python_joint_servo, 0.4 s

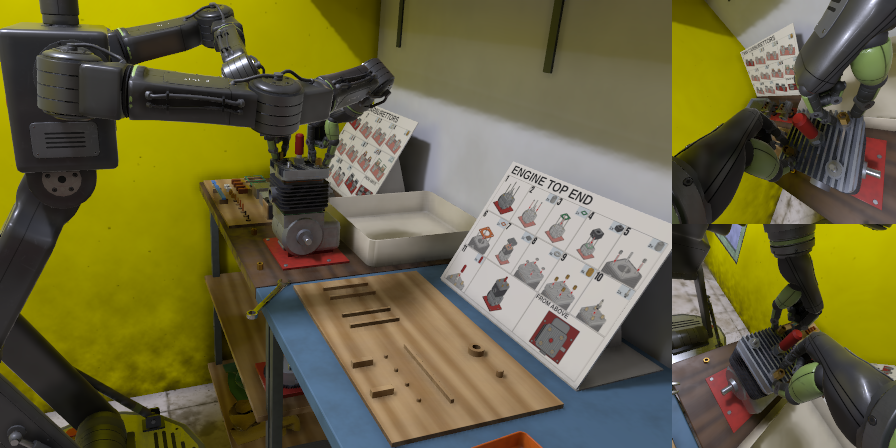R joints 84 13 -76 50 118 -93 -81, 527 -32 240, -8 3 -100, -50 86 7, 9, tips 15 30 125, 15 63 126, 6 44 74, -10 41 66, -21 39 60. L joints 105 10 -106 108 72 -104 141, 451 39 238, 9 1 -100, -70 -71 -7, 9, tips 15 -30 124, 16 -64 125, 7 -44 74, -10 -40 66, -21 -39 59. Torso joints 471. Base. Camera 102 -1226 559, 34 87 -35, 94 -35 4
right.servo_j([1.471, 0.229, -1.324, 0.865, 2.064, -1.630, -1.406])
right.gripper.move(0.009)
right.move_thumb(0.015, 0.030, 0.125)
right.move_index(0.015, 0.063, 0.126)
right.move_middle(0.006, 0.044, 0.074)
right.move_ring(-0.010, 0.041, 0.066)
right.move_little(-0.021, 0.039, 0.060)
left.servo_j([1.834, 0.176, -1.844, 1.881, 1.260, -1.812, 2.467])
left.gripper.move(0.009)
left.move_thumb(0.015, -0.030, 0.124)
left.move_index(0.016, -0.064, 0.125)
left.move_middle(0.007, -0.044, 0.074)
left.move_ring(-0.010, -0.040, 0.066)
left.move_little(-0.021, -0.039, 0.059)
torso.move(0.471)
base.move(0.000, 0.000, 0.000)

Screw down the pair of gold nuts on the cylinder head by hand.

right.servo_j([1.456, 0.413, -1.358, 1.182, 2.027, -1.319, -1.000])
right.gripper.move(0.008)
right.move_little(-0.021, 0.039, 0.059)
left.servo_j([1.876, 0.337, -1.883, 2.070, 1.065, -1.555, 2.125])
left.move_little(-0.022, -0.039, 0.059)
